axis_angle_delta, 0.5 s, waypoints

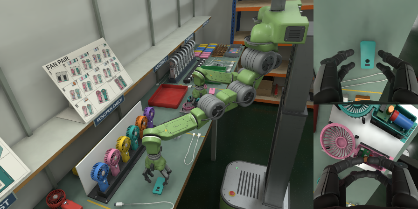R 423 -34 55, 4 -9 -100, -89 -45 0, 6, tips 18 -11 131, 18 11 131, -18 6 131, -18 -6 131. L 443 629 45, 0 0 -100, -99 -11 0, 56, tips 18 36 146, 18 -36 147, -18 -36 147, -18 36 147. Base. Camera 54 1283 913, 40 -76 -51, -91 -41 -10

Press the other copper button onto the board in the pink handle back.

right position: 0.1 -0.1 -1.4; rotation: 0.66 0.75 0.01 0.5; gripper: 0.0; thumb: 0.0 0.3 -0.2; index: 0.0 -0.7 -0.4; middle: 0.0 -0.7 -0.4; ring: 0.0 0.7 -0.4
left position: 0.0 0.0 0.0; gripper: 5.6; thumb: 0.0 0.0 0.1; index: 0.0 0.0 0.0; middle: 0.0 0.0 0.0; ring: 0.0 0.0 0.0
base: 0.0 0.0 0.0
